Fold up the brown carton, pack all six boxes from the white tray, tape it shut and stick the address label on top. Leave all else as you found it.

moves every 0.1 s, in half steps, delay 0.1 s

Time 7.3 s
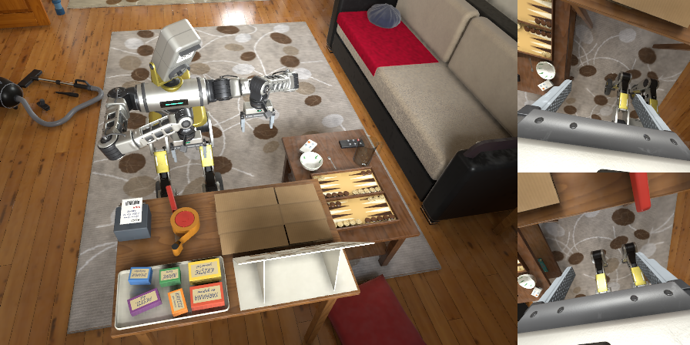C549 R434774506500600500403500477110e368741488 L503756535500600500403500476110e537733589

hold
R500498500 L500498500
R500490500e500490500 L500490500e500490500
R500478500e500478500 L500478500e500476500
R500466500e500466500 L500466500e500466500
R500460500e500460500 L500460500e500460500
R500450500e500454500 L500450500e500454497
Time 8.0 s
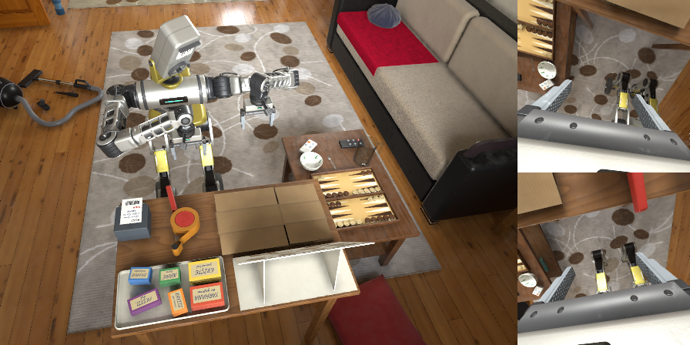C549 R434768506500600500403500477110e368735488 L503750535500600500403500476110e537727589

R500444500e501448501 L500446500e500450497
R500448500e500450500 L500448500e499452499
R500458500e500458500 L500458500e500460500
R500464500e500464500 L500464500e500464500
R500466500e500466500 L500466500e500464500
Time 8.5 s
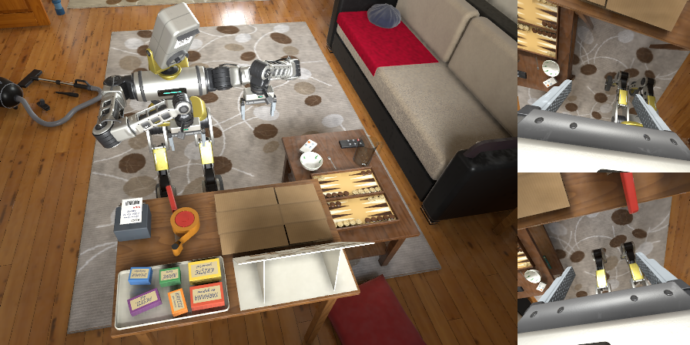C549 R434754506500600500403500477110e368722488 L503736535500600500403500476110e537715589

R500466500e500464500 L500464500e500464500
R500464500e500464500 L500464500e500464500
R500464500e500464500 L500464500e500464500
R500464500e500464500 L500464500e500464500
R500464500e500464500 L500464500e500464500
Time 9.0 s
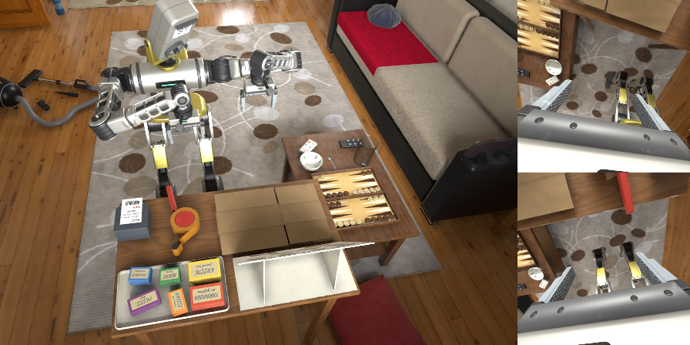C549 R434745506500600500403500477110e368712488 L503726535500600500403500476110e537705589

R500464500e500464500 L500464500e500464500
R500464500e500464500 L500466500e500464500
R500464500e500462500 L500464500e500462500
R500462500e500462500 L500462500e501462501
R500458500e500458500 L500458500e500458500
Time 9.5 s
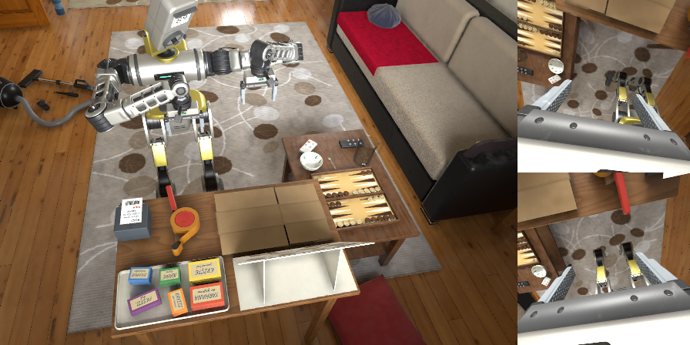C549 R434736506500600500403500477110e368702488 L503717535500600500403500476110e537695589

R500458500e500458500 L500458500e500458500
R500460500e500460500 L500460500e500460500
R500462500e500462500 L500462500e500460500
R500468500e499464499 L500468500e500462503
R500478500e499472499 L500478500e501470504
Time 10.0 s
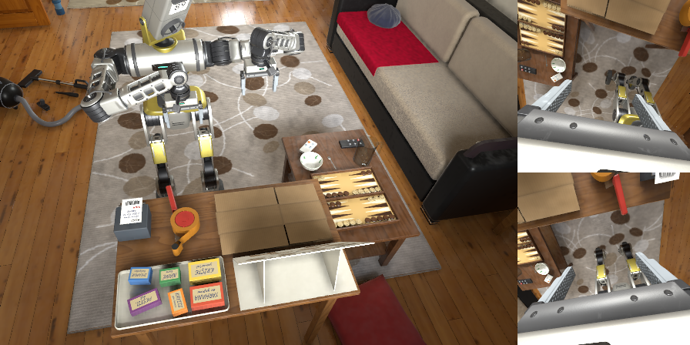C549 R434724506500600500403500477110e368691488 L503705535500600500403500476110e537684589

R500488500e500486500 L500488500e500482503
Re500496500 Le500496500
hold
R500498500
hold
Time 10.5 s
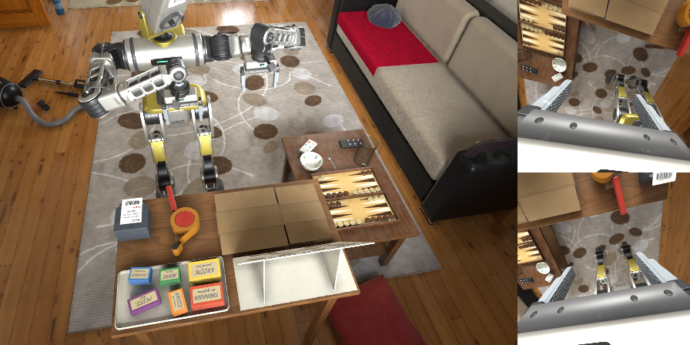C549 R434723506500600500403500477110e368690488 L503704535500600500403500476110e537682589

hold
B500500502
B500500508
B500500516
B500500525
L501500501 B500500533
